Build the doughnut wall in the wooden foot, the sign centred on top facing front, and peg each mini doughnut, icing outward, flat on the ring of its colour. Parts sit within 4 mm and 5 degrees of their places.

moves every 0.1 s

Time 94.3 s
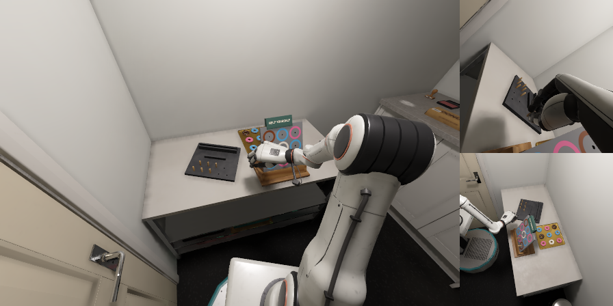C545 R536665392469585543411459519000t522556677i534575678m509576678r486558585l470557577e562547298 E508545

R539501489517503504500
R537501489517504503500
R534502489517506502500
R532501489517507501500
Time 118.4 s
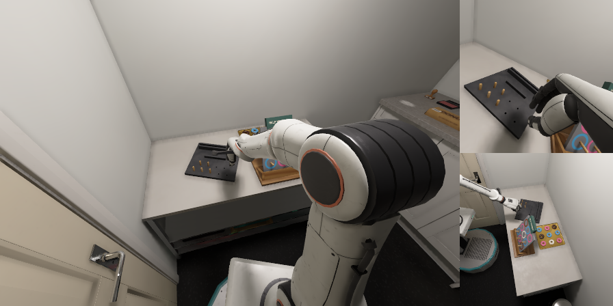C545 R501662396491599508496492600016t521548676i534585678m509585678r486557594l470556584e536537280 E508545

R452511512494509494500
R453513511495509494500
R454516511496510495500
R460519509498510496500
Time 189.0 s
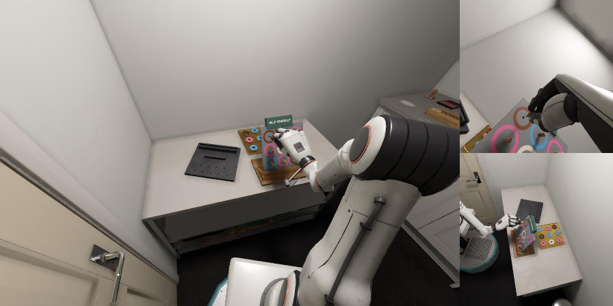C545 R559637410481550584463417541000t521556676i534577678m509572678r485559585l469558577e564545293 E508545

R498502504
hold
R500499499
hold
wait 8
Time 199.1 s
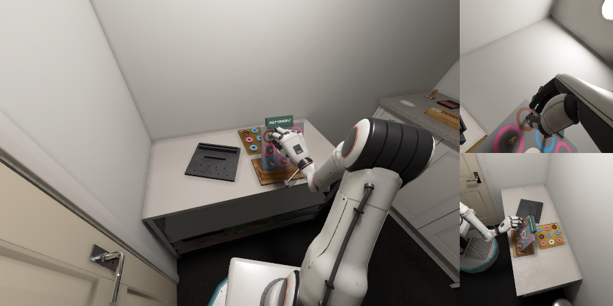C545 R558639412473542586466412532016t521548677i534585678m509585678r486557594l470555585e568551301 E508545

R504490484
R502492488
R501494490
R501495493
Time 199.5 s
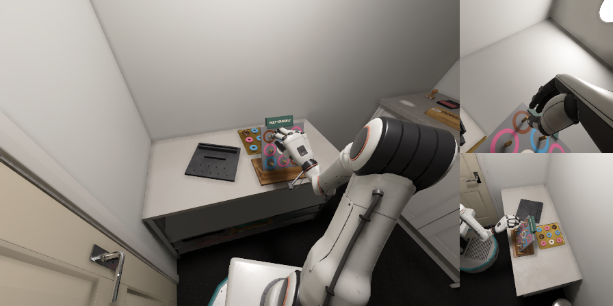C545 R559635407473542586466412532016t521548677i534585678m509585678r486557594l470555585e568548296 E508545

R501497496
hold
R500499499
hold
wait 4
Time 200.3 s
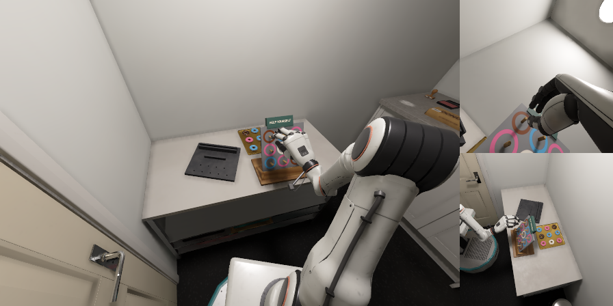C545 R559635406472542586466412532016t521548677i534585678m509585678r486557594l470555585e568547296 E508545

R493489503498503502500t500506500i500495500m500495500
R484478509495507505500
R474466514492509507500t500506500i500494500m500495500
R471463517491511509500t500505500i500494500m500495500
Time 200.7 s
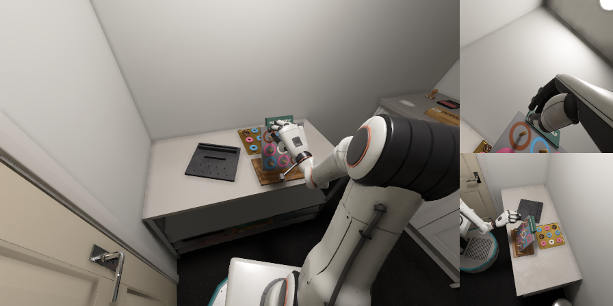C545 R552625412477548585477413543004t521554677i534579678m509580678r486557594l470555585e559542289 E508545

R473471521492509508500t500505500i500494500m500495500
R478485523495506507500t500505500i499495500m500495500
R487497522498504504500t500503499i499498499m500498499l500500499
R493505518t501508497i499495498m500496498r500500497l500501497
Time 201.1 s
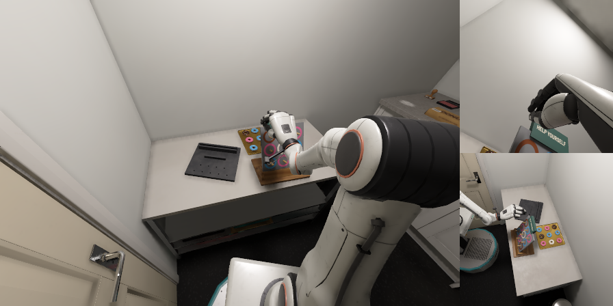C545 R545621421480552583488415551000t521559677i533574678m509575678r486557593l470555584e552539284 E508545

R496506512t501512496i499494498m500495498r500500496l501500496
R498505507t500506498i499496499m500497499r500500496l502501496
R499502503t500503500i499498500m500499500r500500496l501501496
Rt500503499r500500496l500501497
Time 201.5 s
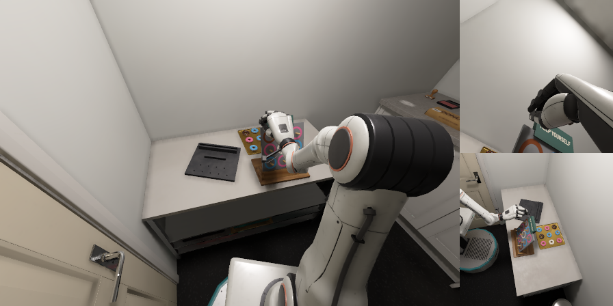C545 R544623424481552583488414550000t521560677i534573679m509574678r486557588l470557579e552540288 E508545

Rt500503499r500501497l500501498
Rt500502499i500499499r500501500l500500501
Rt500503499i500498499r500501502
Rl501499502
Rt500504499
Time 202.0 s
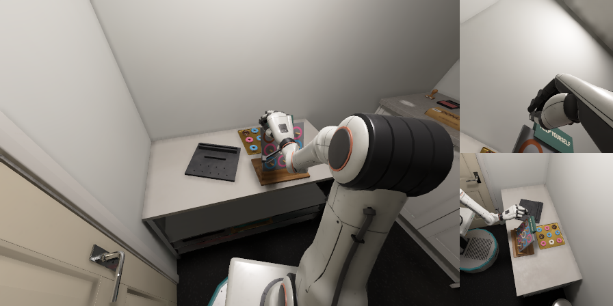C545 R544623424481552583488414550000t521560677i534573678m509574678r486558588l470556580e552540288 E508545

hold
R500499500
R499504507t500503499
R498509516500501501500
R499511518
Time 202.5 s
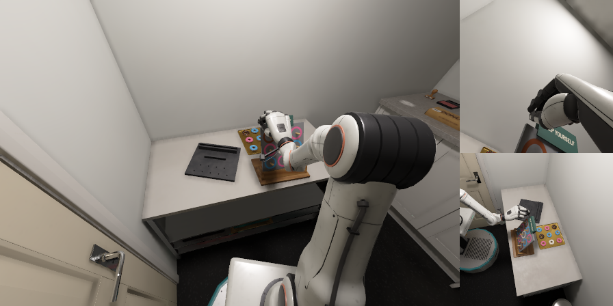C545 R543626429481552583489414551000t521560677i534573678m509574678r486558588l470556580e552542292 E508545

R501508514
R503503507
R504500502
R505499499
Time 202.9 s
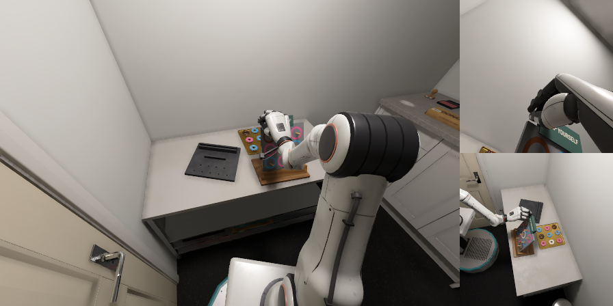C545 R544627432481552583489414550000t521560677i534573678m509574678r486558588l470556580e553545296 E508545

R505499499
R505499500
R505499500
R505499500
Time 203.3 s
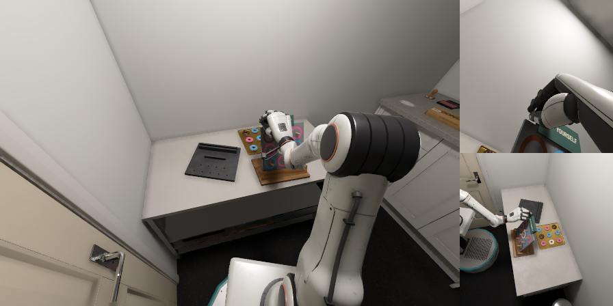C545 R546627433481552584489414550000t521560677i534573678m509574678r486558588l470556580e554545297 E508545

R505499500
R505499500
R504499499
R503499499
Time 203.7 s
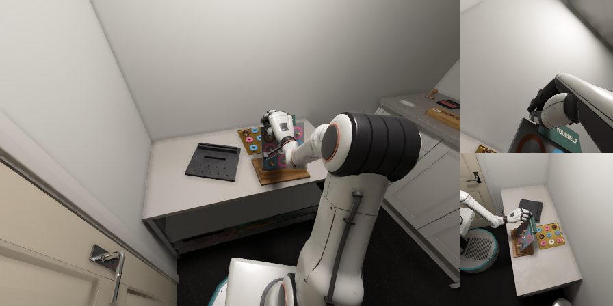C545 R548628433481552584489414550000t521560677i534573678m509574678r486558588l470556580e554545297 E508545

hold
hold
hold
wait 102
R500492487t500500499i500502500m500502500
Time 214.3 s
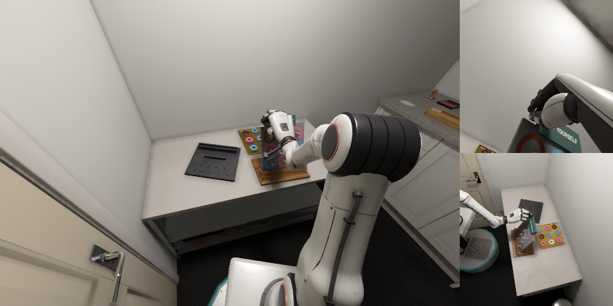C545 R548627433481552584489414550000t521560677i534573678m509574678r486558588l470556580e554545297 E508545

R500485476499501500500t500486501i503517502m500515501r500500502l500500502
R500481472494502503500t500473501i501528501m501527501r500500503
R499483477488502505500t500467500i499524500m500529500l500499503
R498488486484503506500t500478499i498518498m500519499r500500503l500500503
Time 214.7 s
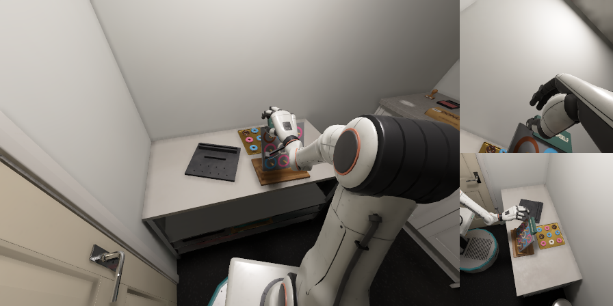C545 R548622423481558579494419558044t521534677i535599679m510600679r486558591l470556582e552538283 E508545

R496493494482505506500i499510499l500500502
R494496497482506506500r500499502
R493495498483507505500
R494495498483508504500
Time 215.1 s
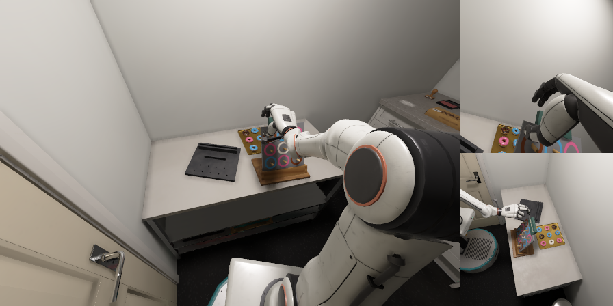C545 R546621421481575564506436577063t521524676i534608678m509608678r486557594l469556584e548535272 E508545

R494496498483509503500
R494496498483510502500
R493496498484510502500
R493497498485511502500
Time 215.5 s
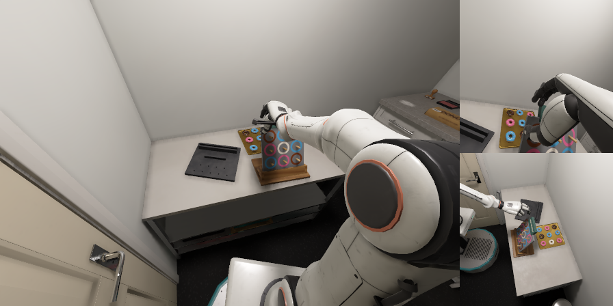C545 R543620420485588546520458588063t521524676i534608678m509608678r486557594l469556584e545534268 E508545

R494497498485512501500
R495497498486513500500
R495497499487514500500
R494499499488515500500
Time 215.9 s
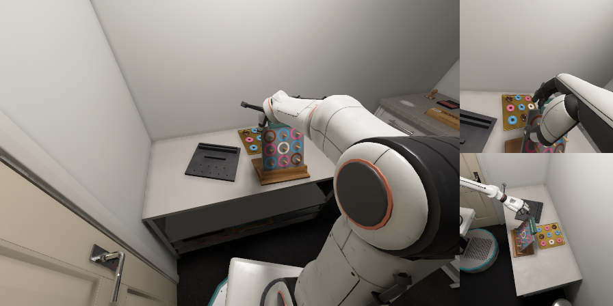C545 R541620419490595529538477589063t521524676i534608678m509608678r486557594l469556584e544534271 E508545

R494499498488515500500
R494500498489515499500
R494499498490516499500
R494500498491517499500
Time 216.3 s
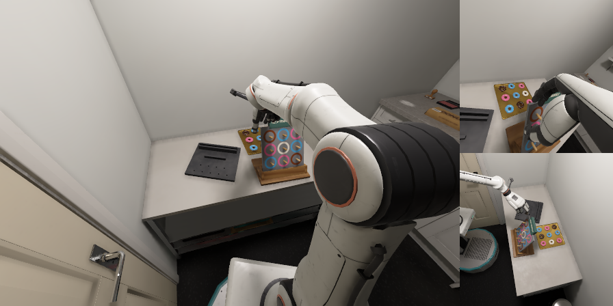C545 R538620417496599515559490580063t521524676i534608678m509608678r486557594l469556584e541536278 E508545

R495500498491517499500
R496501498492517499500
R496501498494517500500
R496501498495515500500
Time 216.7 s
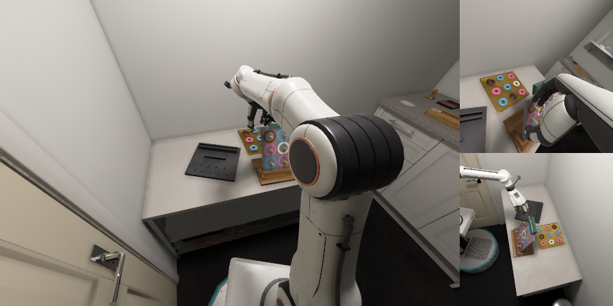C545 R536619416499600505578497563063t521524676i534608678m509608678r486557594l469556584e537540288 E508545

R497500498496513500500
R499500498497510500500
R499500498498507500500
R500500499498504500500
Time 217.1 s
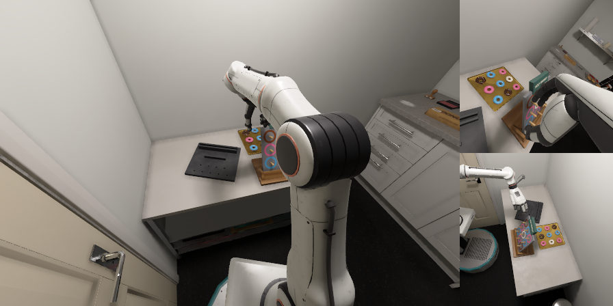C545 R535619416500600501587499549063t521524676i534608678m509608678r486557594l469556584e534544294 E508545

R501500499499503500500
hold
hold
hold
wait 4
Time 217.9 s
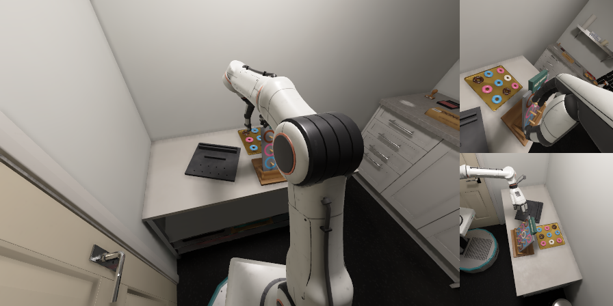C545 R535620416500600500588500547063t521524676i534608678m509608678r486557594l469556584e534544295 E508545

R502497499
R502491499e500492501
R501482498e500483501
R500475498500500500500e499479501
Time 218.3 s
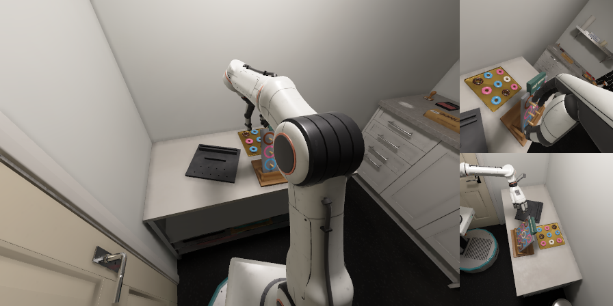C545 R535619416500600500588500547063t521524676i534608678m509608678r486557594l469556584e534545295 E508545

R501476498e499480501
R501479499e500480501
R501486499e500483501
Re500492501
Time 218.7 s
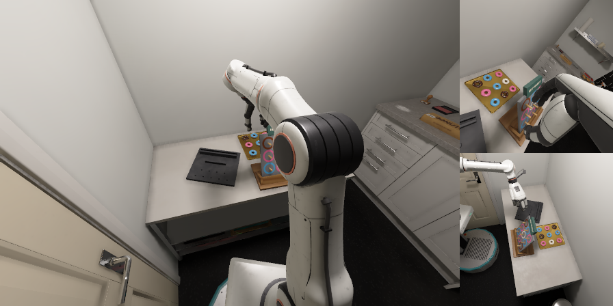C545 R535620416500600500588500547063t521524676i534608678m509608678r486557594l469556584e534545295 E508545

hold
hold
hold
hold
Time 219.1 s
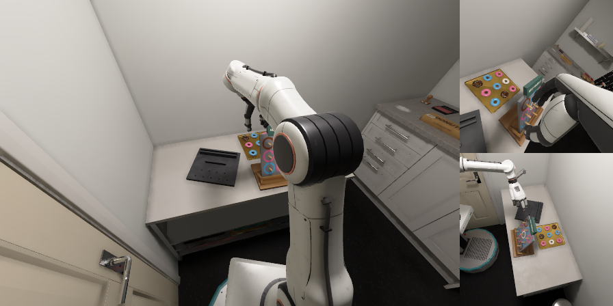C545 R535620416500600500588500547063t521524676i534608678m509608678r486557594l469556584e534544295 E508545

B503501500
B511507500
B522515500
B534524500
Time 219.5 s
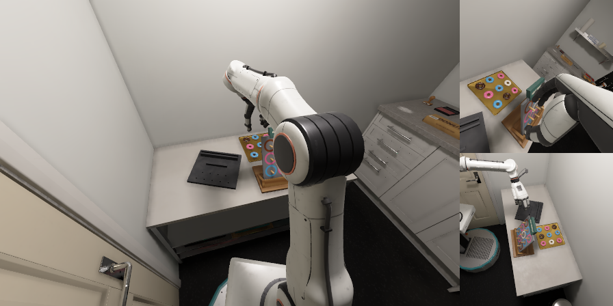C545 R535619416500600501588500547063t521524676i534608678m509608678r486557594l469556584e534544294 E508545

B543529500
B547532500
B546530500
B540527500
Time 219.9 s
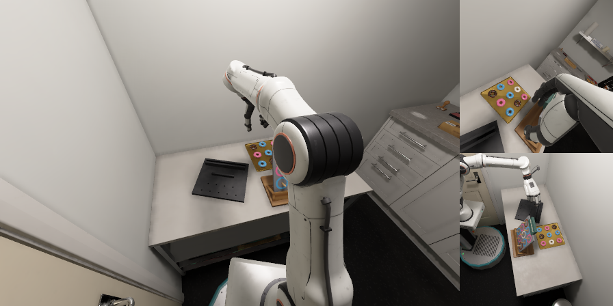C545 R535620416500600500588500547063t521524676i534608678m509608678r486557594l469556584e535544292 E508545

B531521500
B519513500
hold
hold
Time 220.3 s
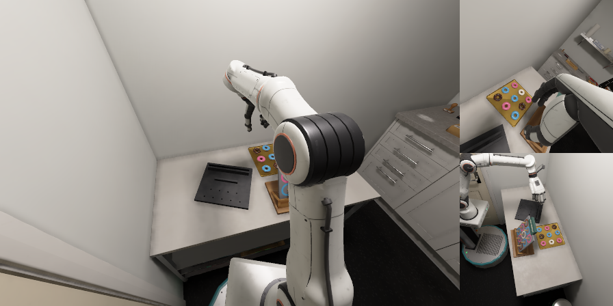C545 R535620415500600500588500547063t521524676i534608678m509608678r486557594l469556584e534544295 E508545

hold
hold
hold
hold
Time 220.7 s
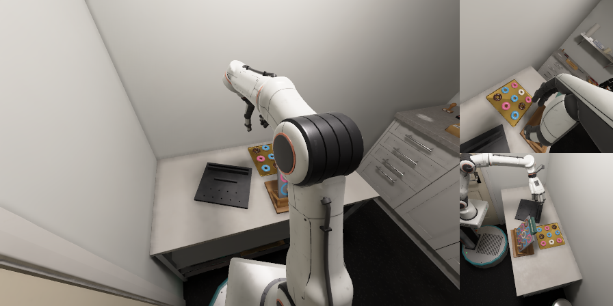C545 R535620416500600500588500547063t521524676i534608678m509608678r486557594l469556584e534544295 E508545

hold
R504510507499497500500
R506522516498493500500
R509535525497490501500
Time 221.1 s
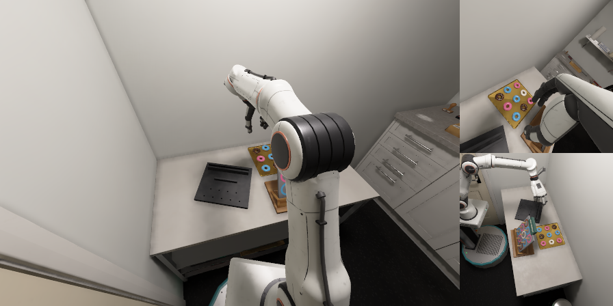C545 R536626421500600497585501553063t521524676i534608678m509608678r486557594l469556584e534546299 E508545

R510539529497488501500
R511542532497488501500
R511543533499488501500
R511543532500488501500
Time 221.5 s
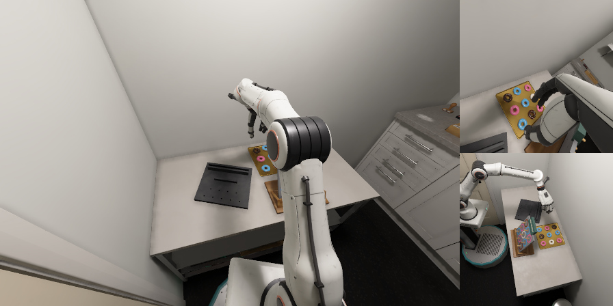C545 R541645434500600492574506567063t521524676i534608678m509608678r486557594l469556584e535556311 E508545

R511543531501487501500
R511542532503488501500
R512542532503488501500
R511542532504488501500
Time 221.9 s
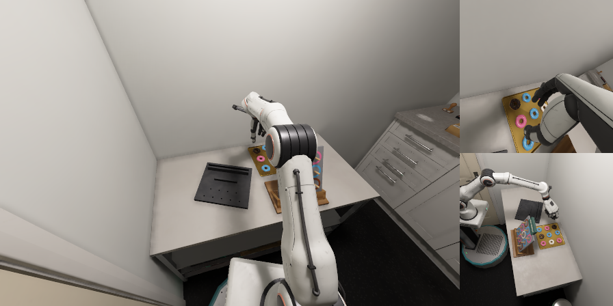C545 R545664448500600491560507580063t521524676i534608678m509608678r486557594l469556584e538568323 E508545

R511542532505488501500
R510542530506489501500
R510541529506490501500
R508538522505493500500
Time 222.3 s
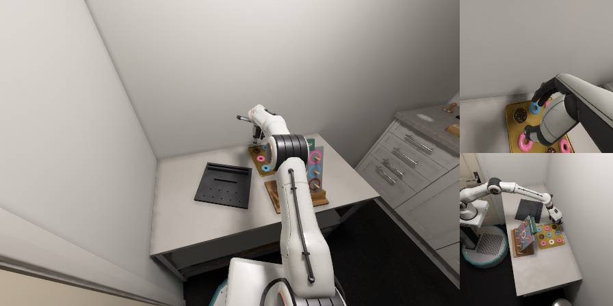C545 R549682461500600496547504588063t521524676i534608678m509608678r486557594l469556584e541583332 E508545

R506534514505495500500
R503527508
R502520503
R501514501
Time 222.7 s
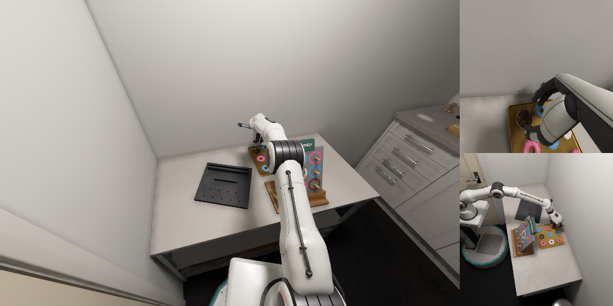C545 R550694464500600499544501590063t521524676i534608678m509608678r486557594l469556584e542591335 E508545

R501509499
R501504499
hold
R500499499
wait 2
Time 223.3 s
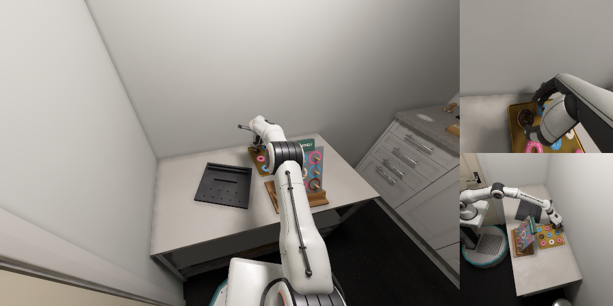C545 R550696464500600500544500590063t521524676i534608678m509608678r486557594l469556584e542592336 E508545

hold
hold
hold
R500498499
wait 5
R501499498
hold
hold
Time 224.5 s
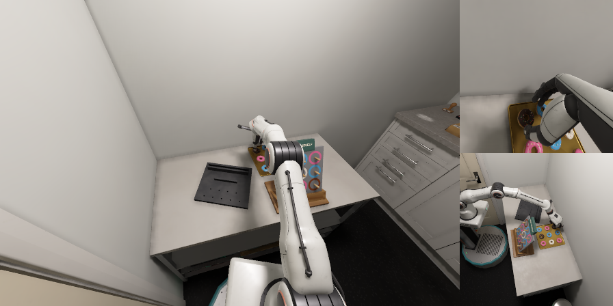C545 R550695464500600500544500590063t521524676i534608678m509608678r486557594l469556584e542592336 E508545

hold
R500503499
R500507498
R500509497
R500509498
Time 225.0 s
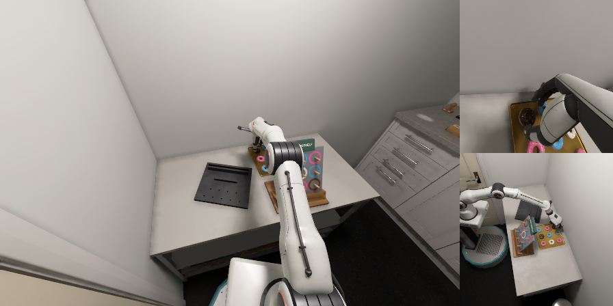C545 R550698464500600500544500590063t521524676i534608678m509608678r486557594l469556584e542593336 E508545

R500511498
R500513498
R499512497
R499510497
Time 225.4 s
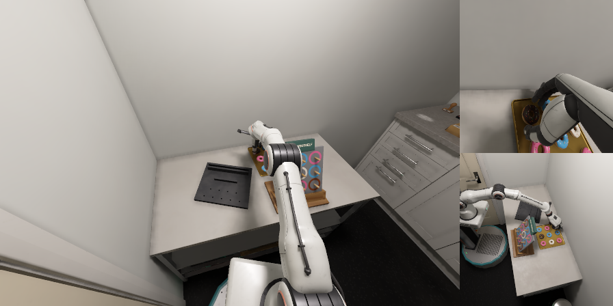C545 R549704463500600500544500590063t521524676i534608678m509608678r486557594l469556584e542596337 E508545

R499508497
R500506498
hold
hold
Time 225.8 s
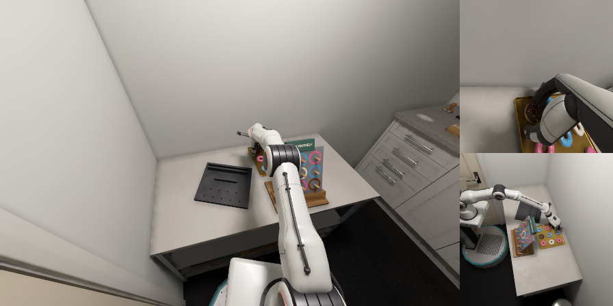C545 R549707463500600500544500590063t521524676i534608678m509608678r486557594l469556584e542597337 E508545

hold
hold
R501499499
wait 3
R501500499
hold
hold
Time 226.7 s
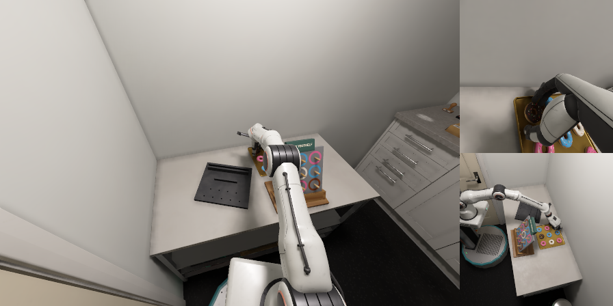C545 R549707463500600500544500590063t521524676i534608678m509608678r486557594l469556584e542597337 E508545

hold
R500500498
hold
R500500499
hold
